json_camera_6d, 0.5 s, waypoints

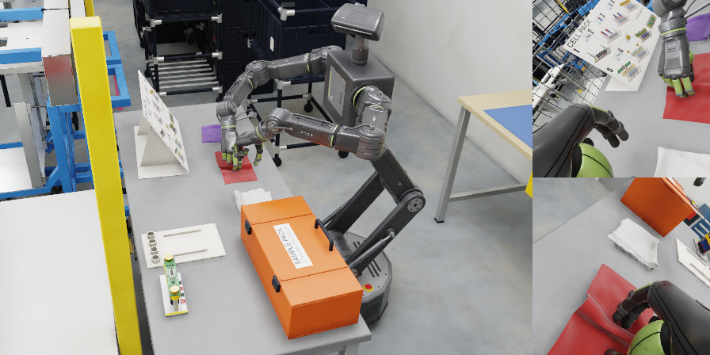R -122 -49 2317, -4 84 54, 23 54 -81, 32, tips 15 24 124, 24 70 125, 6 70 125, -10 40 65, -22 39 59. L -61 -63 2027, -7 82 57, 86 34 -38, 44, tips 15 -17 124, 24 -77 125, 6 -76 125, -10 -40 66, -22 -39 59. Base. Camera 1257, 3 -83 -55
{"right": {"position": [-0.122, -0.049, 2.317], "rotation": [0.971, -0.098, 0.216, 0.234, 0.537, -0.810], "gripper": 0.032, "thumb": [0.015, 0.024, 0.124], "index": [0.024, 0.070, 0.125], "middle": [0.006, 0.070, 0.125], "ring": [-0.010, 0.040, 0.065], "little": [-0.022, 0.039, 0.059]}, "left": {"position": [-0.061, -0.063, 2.027], "rotation": [0.502, -0.467, 0.728, 0.862, 0.339, -0.378], "gripper": 0.044, "thumb": [0.015, -0.017, 0.124], "index": [0.024, -0.077, 0.125], "middle": [0.006, -0.076, 0.125], "ring": [-0.010, -0.040, 0.066], "little": [-0.022, -0.039, 0.059]}, "base": [0.000, 0.000, 0.000]}

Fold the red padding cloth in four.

{"right": {"position": [-0.122, -0.046, 2.322], "rotation": [0.971, -0.101, 0.215, 0.235, 0.541, -0.807], "gripper": 0.001, "thumb": [0.016, 0.043, 0.119], "index": [0.023, 0.060, 0.123], "middle": [0.006, 0.060, 0.122], "ring": [-0.010, 0.040, 0.061], "little": [-0.020, 0.039, 0.055]}, "left": {"position": [-0.062, -0.063, 2.027], "rotation": [0.502, -0.467, 0.728, 0.862, 0.338, -0.378], "gripper": 0.044, "thumb": [0.015, -0.017, 0.124], "index": [0.024, -0.077, 0.125], "middle": [0.006, -0.076, 0.125], "ring": [-0.010, -0.040, 0.066], "little": [-0.021, -0.039, 0.059]}, "base": [0.000, 0.000, 0.000]}
